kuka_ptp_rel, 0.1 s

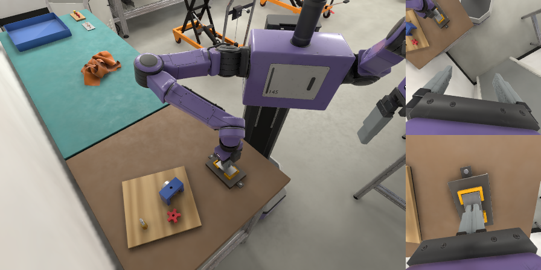R joints 110 67 60 135 -65 -92 49, 360 -218 47, 0 0 -100, -70 71 0, 4. L joints 144 -9 29 32 48 -146 84, 530 63 460, 0 0 -100, 0 100 0, 94. Torso joints 736. Base. Camera 825 -265 787, -63 -6 -78, -10 100 1

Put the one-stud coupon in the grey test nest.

R: PTP_REL {A1 -0.10, A2 -0.01, A3 -0.08, A4 -0.06, A5 -0.18, A6 0.14, A7 -0.09}
R: GRIP(0.0)
L: PTP_REL {A1 -0.12, A2 -0.06, A3 0.01, A4 -0.19, A5 0.09, A6 -0.15, A7 0.12}
